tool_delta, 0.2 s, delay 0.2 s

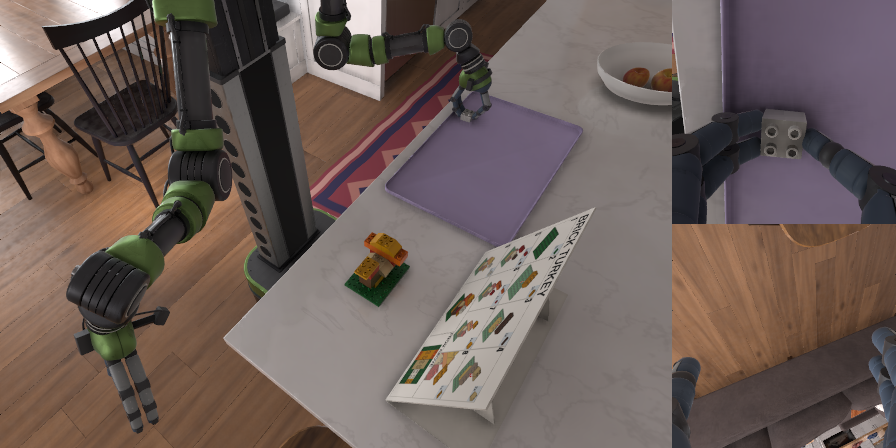R -383 689 227, -4 88 -48, 70 -32 -64, 126, tips 0 -75 146, 12 74 147, -12 74 147. L 341 846 1085, 0 100 0, 80 0 -59, 26, tips 0 21 144, 12 -22 146, -12 -22 146. Base. Camera 872, -5 78 62, 100 7 0

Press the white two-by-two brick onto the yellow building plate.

R500500500i500500500m500500500 L498500489500500501484t500480491i500518494m500519494 B500500500
